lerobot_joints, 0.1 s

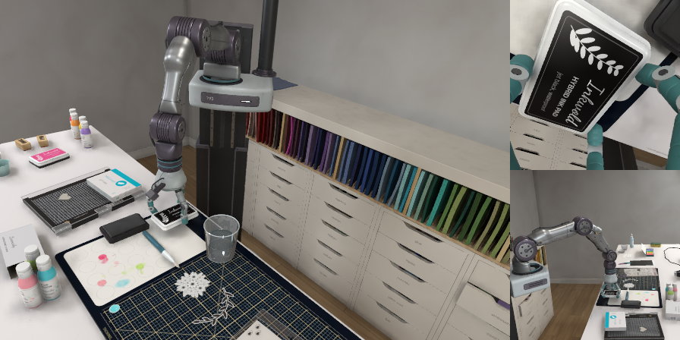R joints 10 71 79 31 125, 485 -76 47, 0 0 -100, -71 -70 0, 82, tips 0 -58 123, 37 21 123, -37 22 123. Torso joints 852. Camera 1231 112 597, -87 2 -49, -2 100 8
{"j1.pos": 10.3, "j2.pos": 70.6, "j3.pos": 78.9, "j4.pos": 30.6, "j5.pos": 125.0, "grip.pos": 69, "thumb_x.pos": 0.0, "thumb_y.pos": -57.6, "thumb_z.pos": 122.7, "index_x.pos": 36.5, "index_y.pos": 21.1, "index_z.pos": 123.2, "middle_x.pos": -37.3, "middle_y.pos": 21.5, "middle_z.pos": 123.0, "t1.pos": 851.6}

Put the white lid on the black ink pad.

{"j1.pos": 14.5, "j2.pos": 74.1, "j3.pos": 66.1, "j4.pos": 39.9, "j5.pos": 120.8, "grip.pos": 56, "thumb_x.pos": 0.0, "thumb_y.pos": -41.1, "thumb_z.pos": 123.5, "index_x.pos": 32.1, "index_y.pos": 17.9, "index_z.pos": 123.0, "middle_x.pos": -28.3, "middle_y.pos": 13.0, "middle_z.pos": 122.0, "t1.pos": 851.7}
